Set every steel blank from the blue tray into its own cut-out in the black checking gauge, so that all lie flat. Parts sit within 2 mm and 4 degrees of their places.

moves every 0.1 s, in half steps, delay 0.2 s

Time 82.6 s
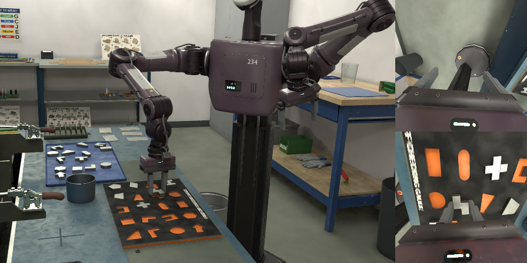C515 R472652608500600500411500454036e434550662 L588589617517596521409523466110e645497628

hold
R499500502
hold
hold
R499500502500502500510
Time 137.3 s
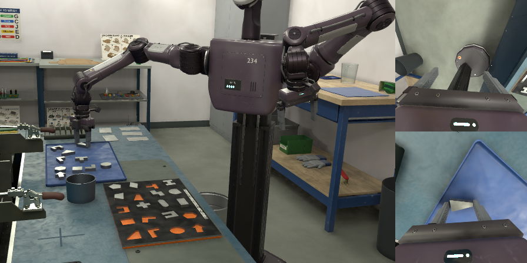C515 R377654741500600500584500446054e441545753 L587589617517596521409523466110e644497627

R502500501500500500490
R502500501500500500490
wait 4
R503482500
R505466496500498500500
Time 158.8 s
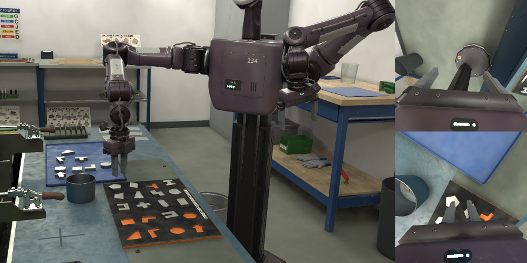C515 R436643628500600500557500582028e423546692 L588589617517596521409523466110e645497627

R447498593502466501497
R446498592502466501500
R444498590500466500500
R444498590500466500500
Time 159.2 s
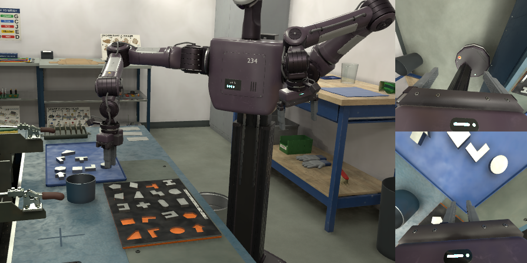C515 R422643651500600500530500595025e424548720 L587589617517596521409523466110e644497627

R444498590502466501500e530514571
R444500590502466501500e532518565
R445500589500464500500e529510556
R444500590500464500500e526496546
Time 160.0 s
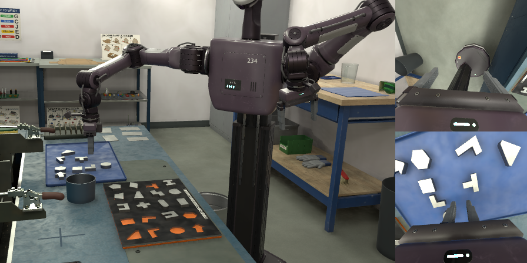C515 R397644690500600500479500598025e436550746 L587589617517596521409523466110e644497627

R487526521500490500500
R498516506
hold
hold
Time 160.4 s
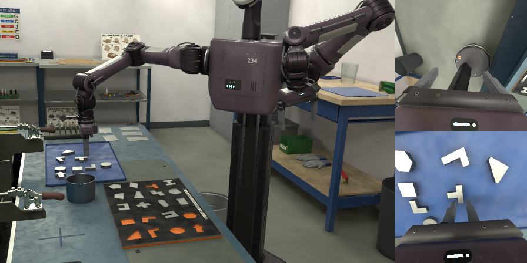C515 R392649696500600500470500595025e436549747 L587589617517596521409523466110e644497627

hold
hold
hold
R501498498
R502498497
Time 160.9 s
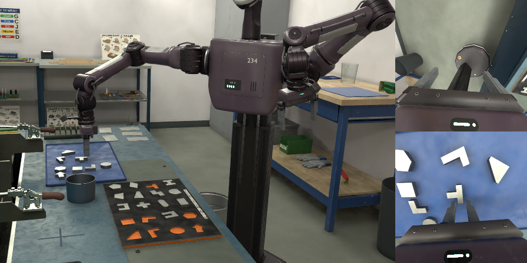C515 R392649696500600500470500595025e436549747 L587589617517596521409523466110e644497627

hold
hold
hold
R503506502
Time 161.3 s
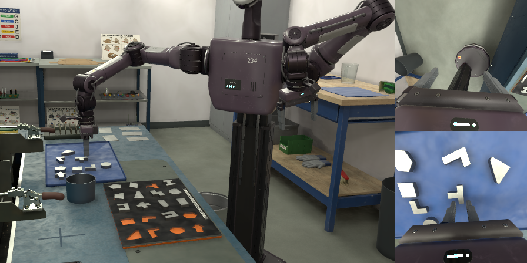C515 R392649695500600500470500595025e436549747 L587589617517596521409523466110e644497627

R504516501
R503518500
R502514501500500500476
R502508501
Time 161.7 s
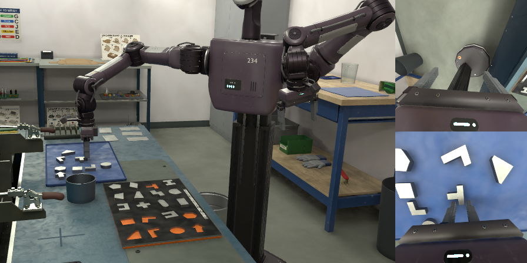C515 R393652695500600500470500595025e435549746 L587589617517596521409523466110e644497627

R502502501
hold
hold
hold
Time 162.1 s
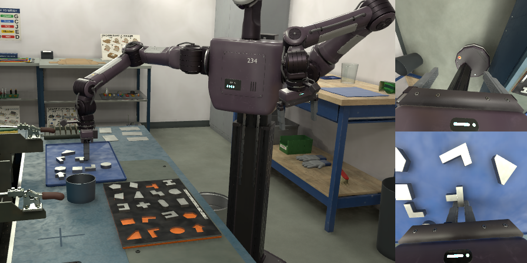C515 R392654695500600500470500595014e435549745 L587589617517596521409523466110e644497627

hold
R503482500
R507464498500502500500
R524456480500514500500
R544458463500526500500
R558468448502532501500e498510496
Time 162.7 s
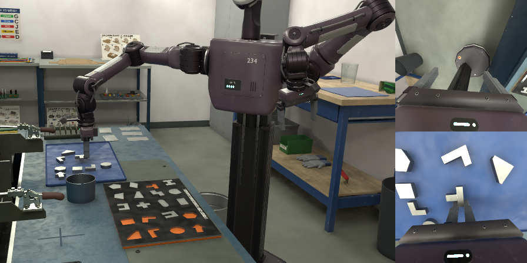C515 R393649695500600500472500596014e436549747 L587589617517596521409523466110e644497627

R565480441500536500500
R568488438500538500500
R569494439500538500500
R570496437500538500500
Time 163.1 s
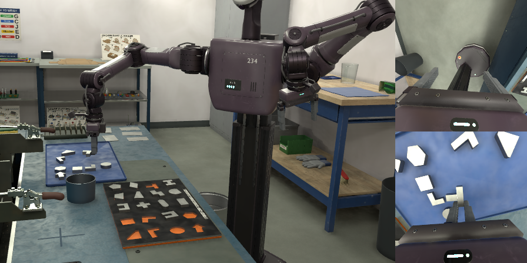C515 R406643683500600500497500600014e435550745 L588589617517596521409523466110e644497627

R570498437500538500500
R569498439500538500500
R569498439498538499500
R570496437498538499500
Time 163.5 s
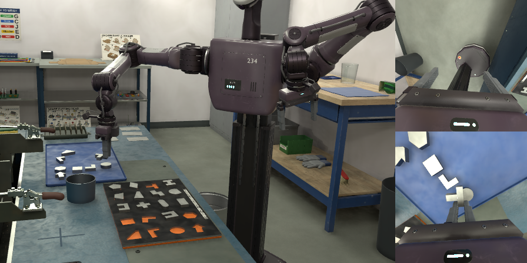C515 R421643669500600501526499597014e430549736 L587589617517596521409523466110e644497627

R570496437500538500500
R570498437500538500500
R569498439500538500500
R569498439499538502500e483494411
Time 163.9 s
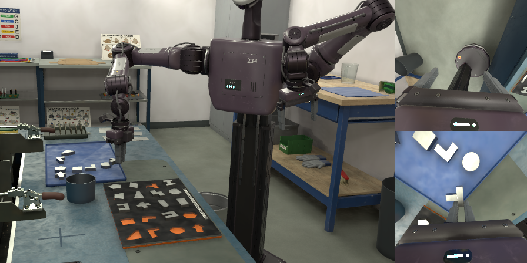C515 R437643655500600500553500585014e424549721 L587589617517596521409523466110e644497627

R569498439499538502500e490490406 Le498498496
R569498436498538499500e496494403
R570498437498538499500
R568500441500538500500
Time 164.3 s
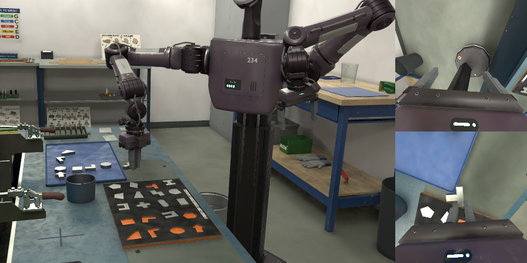C515 R452643642499600500575500567014e422548701 L588589617517596521409523466110e644497627

R564506443500536500500
R555510451498532499500
R543514465500524500500
R524518480500514500500
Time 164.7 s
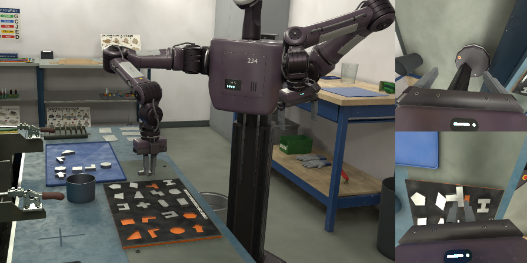C515 R467644628500600500590500543014e425550681 L588589617517596521409523466110e644497627

R508518493
R502510501
R500502503
hold
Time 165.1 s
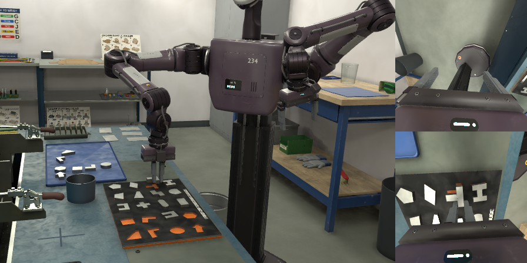C515 R471648624500600500594500535014e427552677 L588589617517596521409523466110e645497627

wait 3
R499498502
hold
hold
R500498503
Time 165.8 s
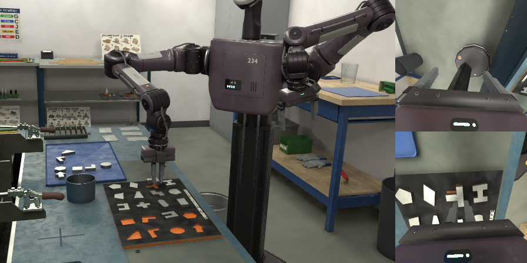C515 R471648624500600500594500535014e427552677 L588589617517596521409523466110e644497627

hold
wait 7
R500506500
R499514502500502500500e504502491
R500514503e503500492
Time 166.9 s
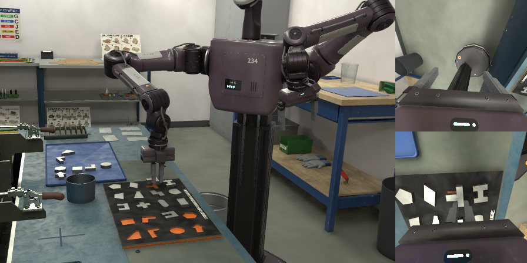C515 R471649625500600500594500535014e427552677 L588589617517596521409523466110e644497627

R502510501
R502510501
R499510502
hold
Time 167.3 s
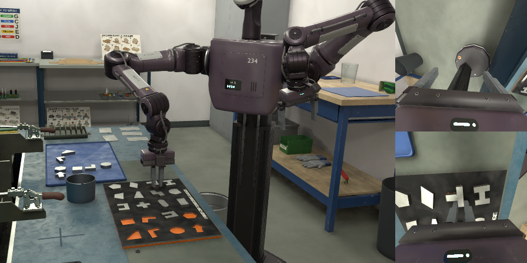C515 R471652624500600500594500534014e428553676 L588589617517596521409523466110e644497627

hold
R500502503499500502510
R500502503500500500508
R500502503500500500500
hold
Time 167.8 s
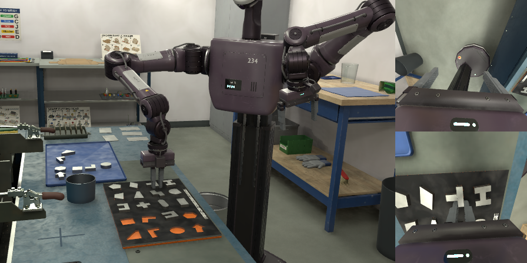C515 R471653624500600500594500534014e428553676 L588589617517596521409523466110e644497627

hold
hold
hold
hold
R502484501
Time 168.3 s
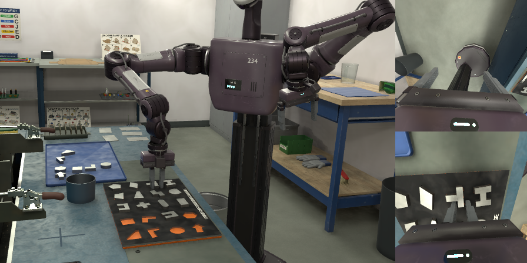C515 R471653625500600500594500534021e428554676 L588589617517596521409523466110e644497627

R495468504500498500504
R472458512502492501500
R446458523506486502509
R424468533509480504500e486474539
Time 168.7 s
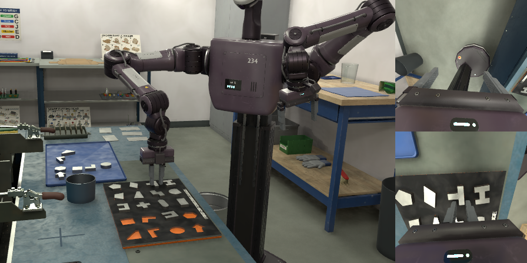C515 R468648625499600500593500537022e426551679 L588589617517596521409523466110e644497627

R410480538509476504514e489468542 Le498500499
R405490539509474504500e492476541
R405494539510474507505e492488541
R405496539510474507500e493496540
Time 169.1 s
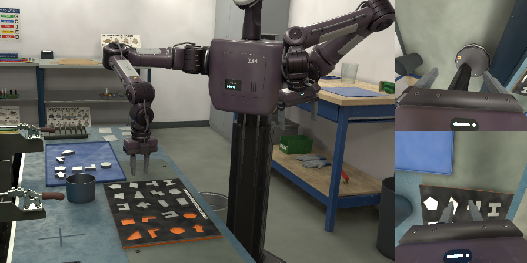C515 R449643633496600507585500553036e423545689 L588589617517596521409523466110e645497627

R405498539510476507506e496498532
R403498538509476509500
R403498538507474508503
R405498539507474508500
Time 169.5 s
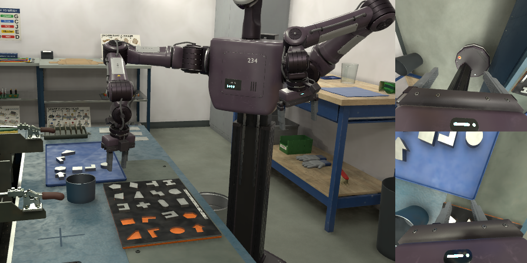C515 R427643641489599512574500568047e422545698 L588589617517596521409523466110e644497627

R405498539507474510500
R405496539507474510500
R405498539506476509500
R405500539505476511500
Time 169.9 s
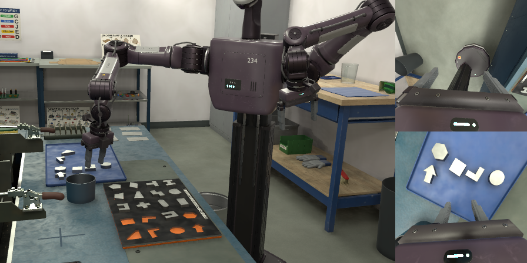C515 R408642648482597514561500580050e422545704 L587589617517596521409523466110e644497627

R407504539505474511500
R415510535506476509500
R427514529504480508500
R451520519502486507500
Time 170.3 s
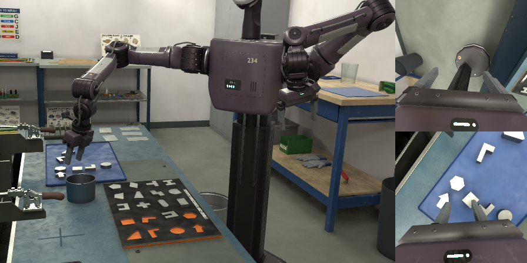C515 R384644657472595514543499590050e423547711 L587589617517596521409523466110e644497627

R477522511
R493512502
R502502501499500502500
R504498501
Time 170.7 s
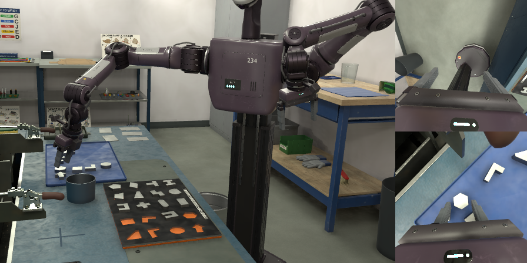C515 R377648660469594513537499593050e423548712 L587589617517596521409523466110e644497627

hold
hold
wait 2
R503496500
hold
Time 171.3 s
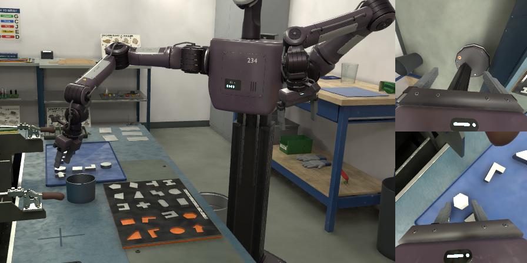C515 R377648659468594513537500593050e423548712 L587589617517596521409523466110e644497627

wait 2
R500508503
R498516503500498500500
R496518505
R498514503500500500460
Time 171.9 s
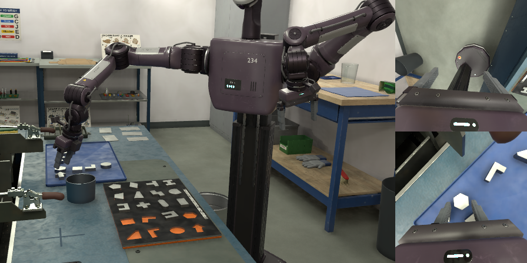C515 R377650660468594513537500593050e423548711 L587589617517596521409523466110e644497627

R499508502500500500460
R502502501500500500460
R502498501
R502498501499500502460
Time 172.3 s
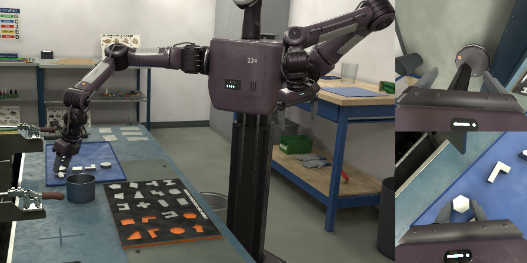C515 R376653660468594513536500593049e422549710 L587589617517596521409523466110e644497627

R502498501499500502490
R502498501500500500490
R502498501500500500490
hold
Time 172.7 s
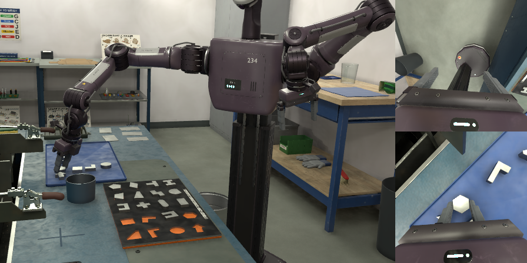C515 R376653660468594513537500593040e422549710 L587589617517596521409523466110e644497627

hold
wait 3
R508482499
R518464496
R539448491
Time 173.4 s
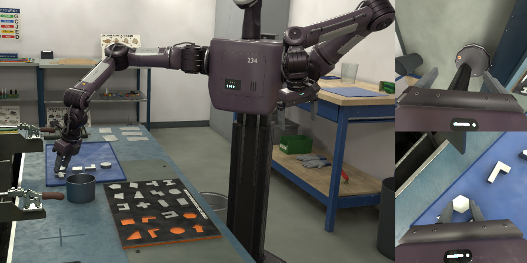C515 R376652660468594513536500593040e422549711 L587589617517596521409523466110e644497627

R562444486500498500500
R581462470500486500500
R591486453500474500500
R595498441501466498500
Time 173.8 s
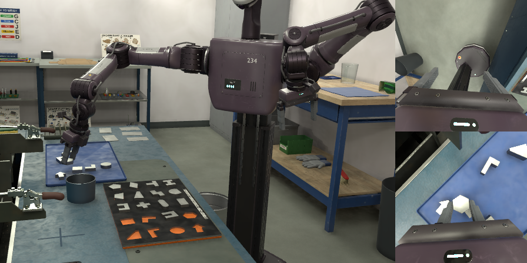C515 R389642656467594510532501595040e423548715 L588589617517596521409523466110e644497627

R593498434501464498500e495490452
R591498433500464500500e494488444
R591496430499464502500e498490439
R589498436500464500500
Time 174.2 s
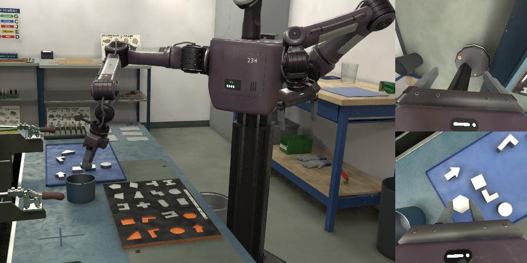C515 R409642642466594502506500600040e422546706 L587589617517596521409523466110e644497627

R585496438500466500500
R584498435500466500500
R586498434498466499500
R588498433498464499500e515492425
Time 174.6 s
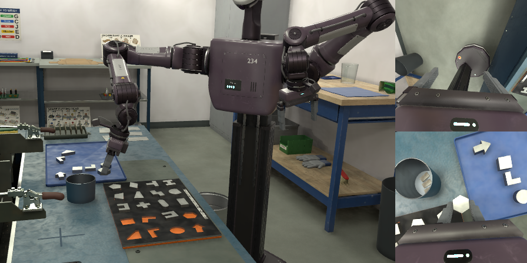C515 R428642627466594493479500598040e423545692 L588589617517596521409523466110e644497627

R591498433500464500500
R592496431500464500500
R591498433500464500500
R589496432500464500500
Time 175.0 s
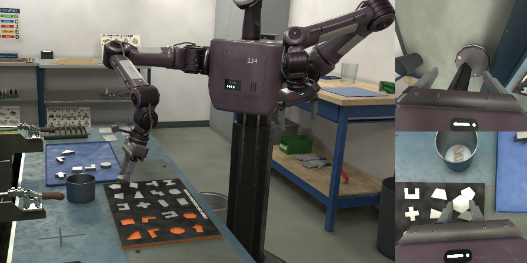C515 R445642614469594485456500590040e426544679 L588589617517596521409523466110e644497627

R589496432500462500500e541498426
R589498432498462499500e545496429
R589498432498464499500
R591498433498464499500
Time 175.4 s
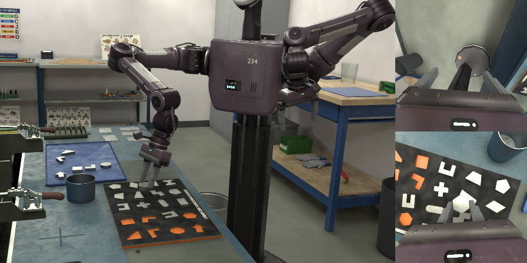C515 R468642597475594476430499571040e437544659 L588589617517596521409523466110e645497628

R591498433498464499500
R588500433500464500500
R587504435500464500500
R574508445498468499500e553506457
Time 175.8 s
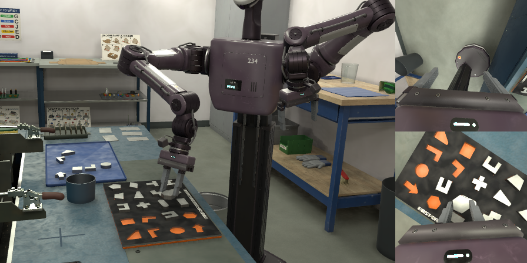C515 R488643582483594471413500549040e449546646 L588589617517596521409523466110e645497627

R558514458497476500500e546508467
R531518478497486500500e527512480
R509520494
R499512502
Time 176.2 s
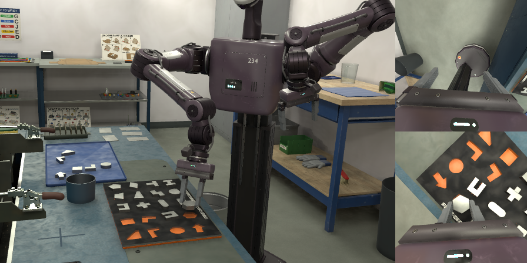C515 R502646572488594468405499532040e459548639 L588589617517596521409523466110e645497627

hold
hold
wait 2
R498498503
R496498505
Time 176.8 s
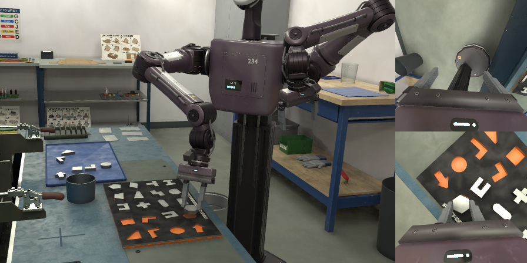C515 R502648572489594467405500532040e460549638 L588589617517596521409523466110e645497628

hold
hold
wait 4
R496504502
R496512502500498500500
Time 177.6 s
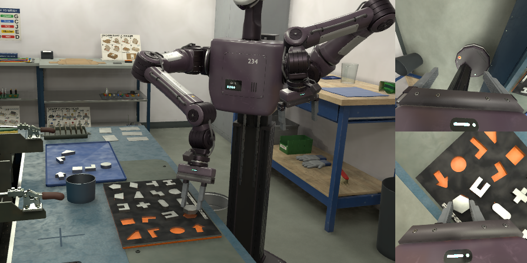C515 R501648572489594467405500532040e459549639 L588589617517596521409523466110e645497628

R498514503
R499512502
R499510502
R500508503
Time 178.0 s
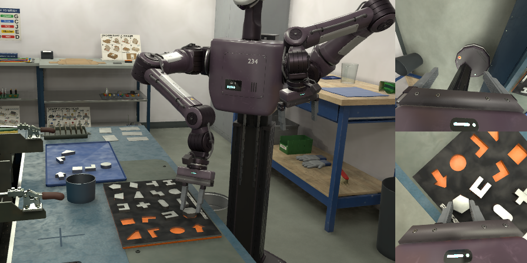C515 R501651572489594467405500531040e459550639 L588589617517596521409523466110e645497628

hold
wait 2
R499502502500500500510
R499502502500500500507
hold
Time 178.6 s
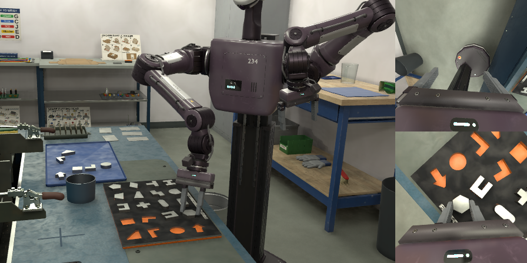C515 R501652572489594467405500532040e460551639 L588589617517596521409523466110e645497628

hold
hold
hold
hold
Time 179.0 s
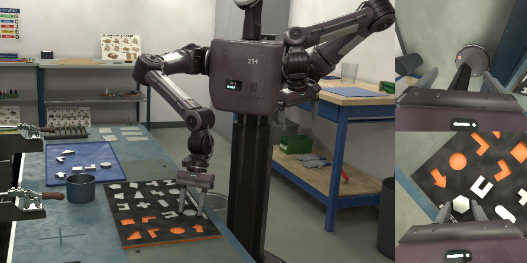C515 R501652572489594467405500531049e460551639 L588589617517596521409523466110e645497628

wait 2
R500484510
R499468519
R482456539501500498500
R461458563504500498500
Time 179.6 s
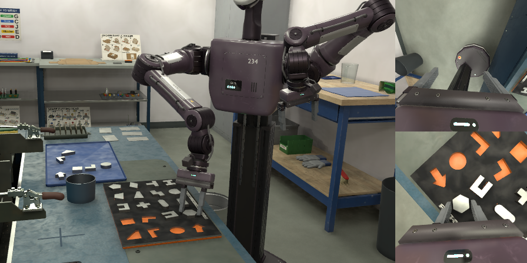C515 R501651573489594468405500531047e459551639 L588589617517596521409523466110e645497628

R443468578504498498500
R432482584506498499500e432478562
R426492585507498498500e434484570
R425498582507498498500e438490578
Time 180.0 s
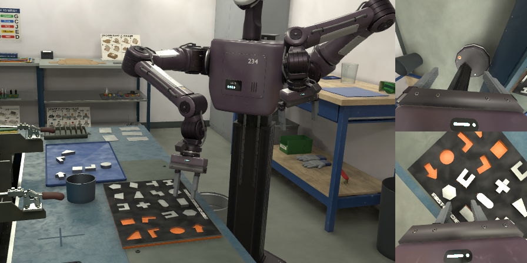C515 R491643587490595469405500531047e444544651 L588589617517596521409523466110e645497627

R426502585507498498500e443496585
R427498583507498498500e448494596
R426498585506498499500e454500600
R424500583506498499503e463502602
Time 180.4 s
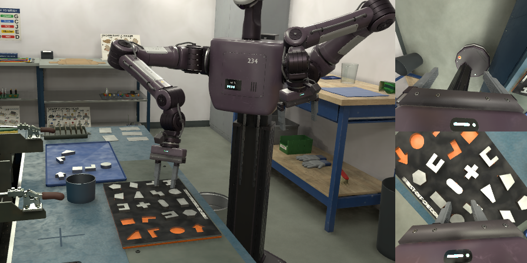C515 R475642605492596474404500529047e430542671 L588589617517596521409523466110e645497628

R424500583506498499500
R427500583507498498500
R425500582507500498500e488528618
R425500582506500499500e500528616
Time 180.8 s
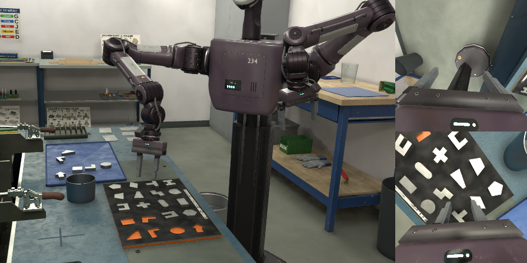C515 R458642623494597478404500528050e423543696 L588589617517596521409523466110e645497627

R426500585506498499500
R427500583506498499500
R425500582507498500500
R427498580506498499500
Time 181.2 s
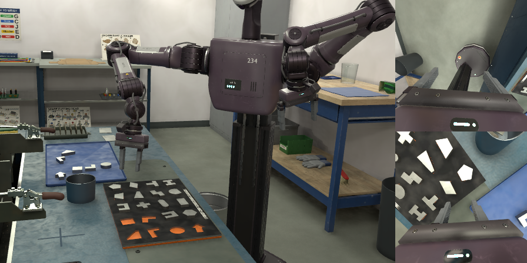C515 R441642641496598482404501527050e425548723 L588589617517596521409523466110e644497627

R427498583506498499500e535520575
R427500583506498499500e534522565
R428500581506498499500e531518550
R427500583507500500500e526510539
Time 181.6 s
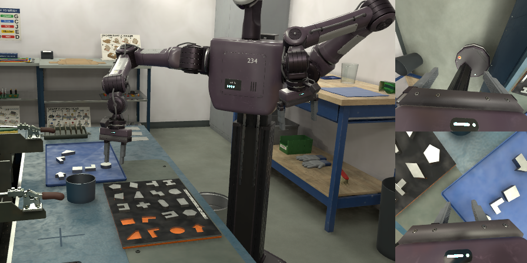C515 R426642656496599485403500525050e430552737 L587589617517596521409523466110e644497627

R428498581507500500500e520498530
R428498581506498499500e513488519
R427498583506498499500e511490515
R427498583506498499500
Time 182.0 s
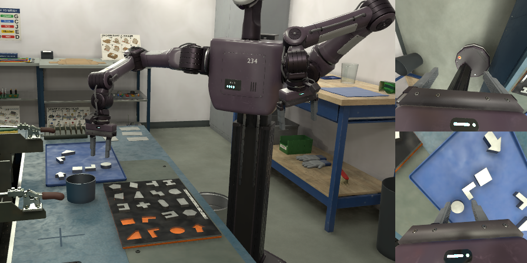C515 R407643676498600490403500524050e437553748 L587589617517596521409523466110e644497627

R427498580506498499500e496480499
R427500583507498500500e491470491
R428500581507498500500e488478486
R428502579506498499500
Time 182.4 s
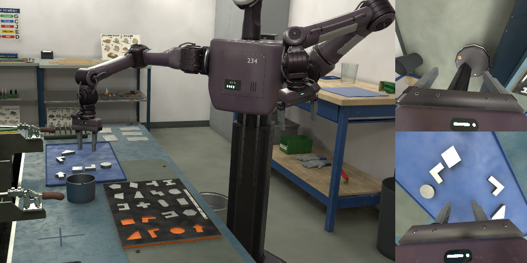C515 R390643694499600495403501522050e438549749 L587589617517596521409523466110e644497628

R435510576506498499500
R442514566504500501500
R463522545504500501500
R485526521
